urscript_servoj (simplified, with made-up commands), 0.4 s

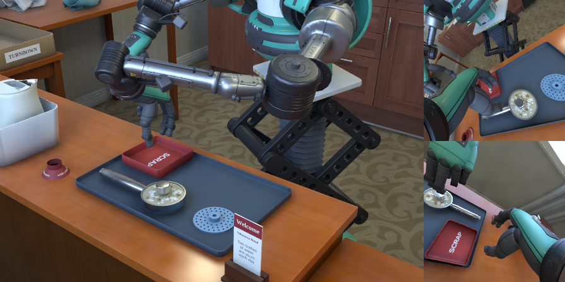R joints 75 29 -67 118 44 -89 55, 470 18 191, 0 -1 -100, 93 37 0, 56, tips 15 11 124, 24 82 126, 6 82 125, -10 40 66, -22 39 60. L joints 78 47 -64 82 111 -109 -102, 468 220 163, 0 0 -100, 78 62 -1, 44, tips 15 -17 124, 24 -76 126, 6 -76 125, -10 -40 66, -22 -39 60. Torso joints 217. Base. Camera 726 1193 680, -32 -82 -47, -93 37 -1
right: servoj([1.3141, 0.5077, -1.1614, 2.0533, 0.7762, -1.5529, 0.9587])
right: rq_move(106)
right: set_thumb([0.015, 0.011, 0.124])
right: set_index([0.024, 0.082, 0.126])
right: set_middle([0.006, 0.082, 0.125])
right: set_ring([-0.010, 0.040, 0.066])
right: set_little([-0.022, 0.039, 0.060])
left: servoj([1.3654, 0.8144, -1.1105, 1.4265, 1.9405, -1.9062, -1.7757])
left: rq_move(138)
left: set_thumb([0.015, -0.017, 0.124])
left: set_index([0.024, -0.076, 0.126])
left: set_middle([0.006, -0.076, 0.125])
left: set_ring([-0.010, -0.040, 0.066])
left: set_little([-0.022, -0.039, 0.060])
set_torso([0.217])
set_base([0.000, 0.000, 0.0000])

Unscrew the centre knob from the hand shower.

right: servoj([1.3160, 0.2968, -1.2617, 1.8181, 0.6983, -1.4393, 0.9074])
right: set_index([0.024, 0.083, 0.126])
left: servoj([1.5801, 0.7406, -1.4887, 1.3368, 1.9367, -1.9884, -2.2999])
left: set_thumb([0.015, -0.018, 0.124])
left: set_ring([-0.010, -0.040, 0.067])
left: set_little([-0.021, -0.039, 0.060])
set_torso([0.218])
set_base([0.000, 0.000, -0.0002])
